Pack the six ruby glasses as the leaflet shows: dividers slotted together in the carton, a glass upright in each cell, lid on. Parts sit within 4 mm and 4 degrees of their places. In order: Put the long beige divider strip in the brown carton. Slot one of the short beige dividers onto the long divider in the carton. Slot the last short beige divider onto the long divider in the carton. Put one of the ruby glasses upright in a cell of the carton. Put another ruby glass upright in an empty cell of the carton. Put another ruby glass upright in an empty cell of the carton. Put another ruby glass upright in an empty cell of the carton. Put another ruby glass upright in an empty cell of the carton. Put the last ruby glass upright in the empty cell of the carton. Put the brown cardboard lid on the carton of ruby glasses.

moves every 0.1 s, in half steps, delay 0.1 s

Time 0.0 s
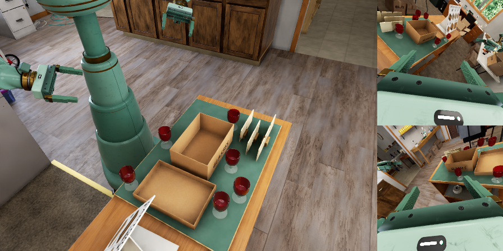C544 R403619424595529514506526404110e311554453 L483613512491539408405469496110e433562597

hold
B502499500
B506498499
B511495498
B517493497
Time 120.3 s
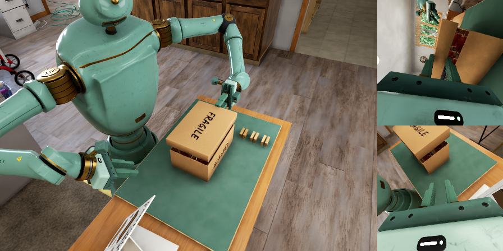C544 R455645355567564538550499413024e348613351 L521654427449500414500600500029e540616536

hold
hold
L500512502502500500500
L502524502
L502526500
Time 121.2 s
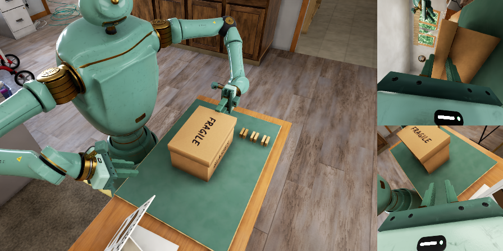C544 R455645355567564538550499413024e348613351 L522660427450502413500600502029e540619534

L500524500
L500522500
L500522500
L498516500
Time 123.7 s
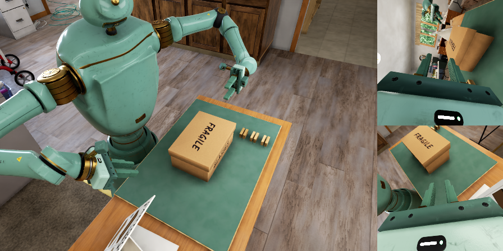C544 R455645355567564538550499413024e348613351 L532647444450501414500600502042e533615551

hold
hold
hold
hold
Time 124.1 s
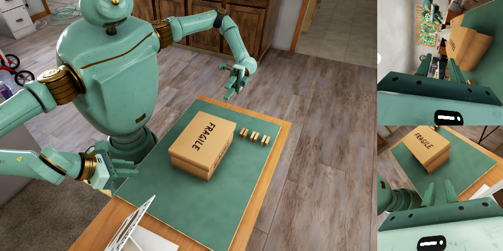C544 R455645355567564538550499413024e348613351 L532647444450501414500600502042e533615551

hold
hold
hold
hold
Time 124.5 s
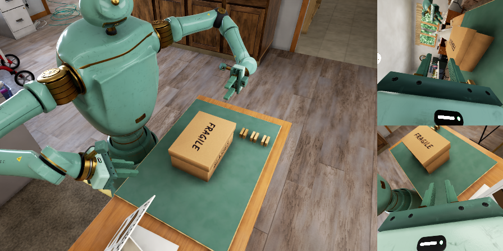C544 R455645355567564538550499413024e348613351 L532647444450501414500600502042e533615551

done
